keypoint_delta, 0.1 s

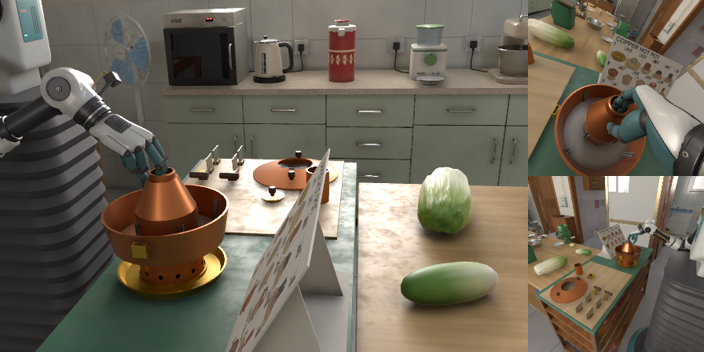R -240 356 957, 18 97 16, 89 -9 -45, 22, tips 15 31 124, 23 69 125, 7 65 125, -10 42 59, -22 41 54. Base. Camera 567, -1 36 93, 100 4 0

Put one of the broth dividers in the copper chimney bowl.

R504480498504499497496500501t500498500i500496500m500501500r500499503l501499503 B500500500
